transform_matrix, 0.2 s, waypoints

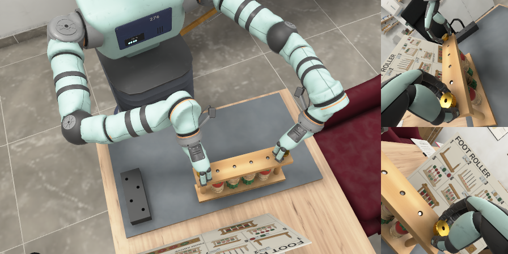R 631 -46 168, 0 0 -100, 99 -13 0, 25, tips 11 20 104, 18 59 105, 3 57 105. L 678 181 167, 0 -1 -100, -25 97 -1, 25, tips 14 -21 104, 18 -59 105, 3 -57 105. Camera 990 -202 1077, -47 18 -86, 43 90 -5
right matrix: 0.128 0.992 0.000 0.631 0.992 -0.128 0.005 -0.046 0.005 0.000 -1.000 0.168; gripper: 0.025; thumb: 0.011 0.020 0.104; index: 0.018 0.059 0.105; middle: 0.003 0.057 0.105
left matrix: -0.967 -0.255 -0.004 0.678 -0.255 0.967 -0.008 0.181 0.006 -0.007 -1.000 0.167; gripper: 0.025; thumb: 0.014 -0.021 0.104; index: 0.018 -0.059 0.105; middle: 0.003 -0.057 0.105

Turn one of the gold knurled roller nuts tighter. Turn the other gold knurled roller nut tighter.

right matrix: -0.257 0.966 -0.004 0.631 0.966 0.257 0.003 -0.046 0.004 -0.002 -1.000 0.168; gripper: 0.028; thumb: 0.011 0.019 0.104; index: 0.018 0.061 0.105; middle: 0.003 0.059 0.105
left matrix: -0.796 -0.605 -0.001 0.676 -0.605 0.796 0.007 0.181 -0.003 0.006 -1.000 0.167; gripper: 0.027; thumb: 0.013 -0.020 0.104; index: 0.018 -0.061 0.105; middle: 0.003 -0.060 0.105
